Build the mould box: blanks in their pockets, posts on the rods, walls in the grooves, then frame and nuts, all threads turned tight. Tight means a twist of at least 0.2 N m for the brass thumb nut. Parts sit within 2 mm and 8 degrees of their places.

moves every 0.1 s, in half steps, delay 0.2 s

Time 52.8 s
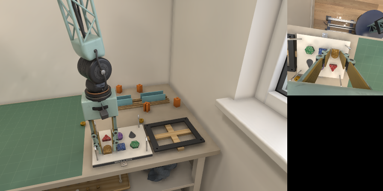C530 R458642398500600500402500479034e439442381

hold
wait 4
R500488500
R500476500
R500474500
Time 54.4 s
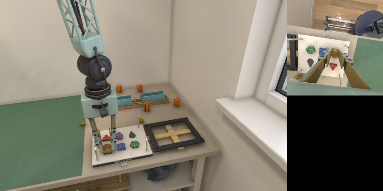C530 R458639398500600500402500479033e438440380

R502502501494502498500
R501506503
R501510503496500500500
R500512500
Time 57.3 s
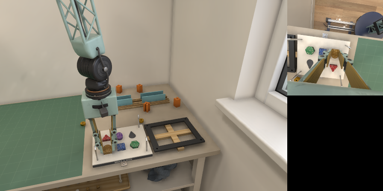C530 R458640398501600496402500479033e437441382

hold
hold
R500498500498500499500
R500498500496500498500
R499498502492500499500
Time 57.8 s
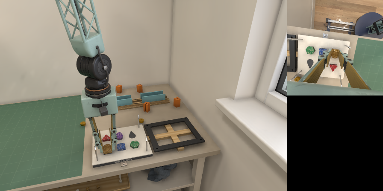C530 R458640398501600496402500479033e437441382

R501496503488500497500
R501496503490500498500
R501498503493500497500
hold
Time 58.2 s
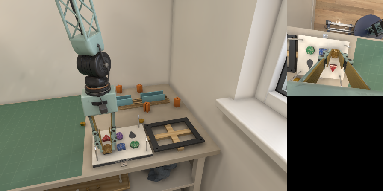C530 R458640398502599490402500479033e435441385

R500500500
hold
hold
R500506500
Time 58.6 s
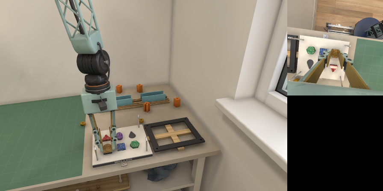C530 R458639398503599488402501479033e434442386

R500514500499500502500
R500516500
R500512500
R502512501
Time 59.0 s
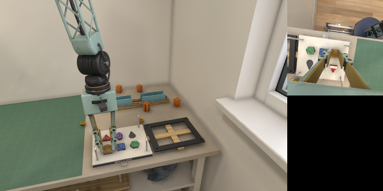C530 R458641398502599487402500479033e435443387

hold
hold
R502506501
R502500501
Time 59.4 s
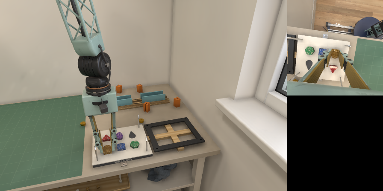C530 R458641398502599488402500479033e435443387

R502494501
R502490501
hold
R500498500
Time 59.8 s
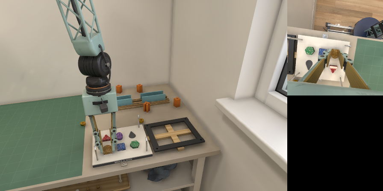C530 R458641398502599488402499479033e435443387

hold
hold
hold
R498504499
R498510499
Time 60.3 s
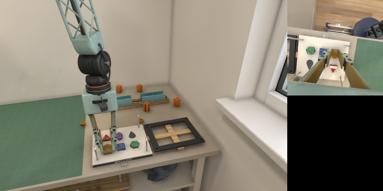C530 R458640398502599488402500479033e434442387

R499512502
R500510500
R500510500
R500510500500500500500
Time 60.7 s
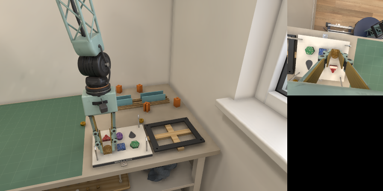C530 R458642398502599488402500479033e435443387

hold
R500508500
hold
R500504500
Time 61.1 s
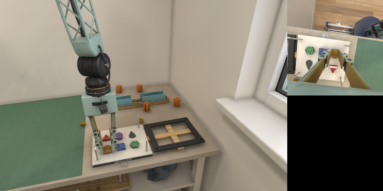C530 R458642398502599489402500479033e435443387

R500498500
R500494500
R500490500
R500492500
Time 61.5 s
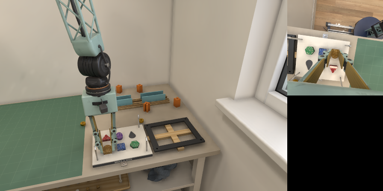C530 R458641398502599488402500479033e435443387

hold
hold
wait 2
R500506500
R500510500
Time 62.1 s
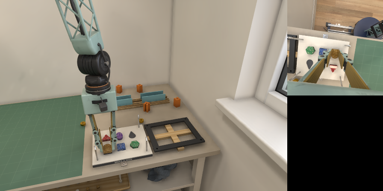C530 R458640398502599488402500479033e434442387

R500512500
R500510500
hold
hold
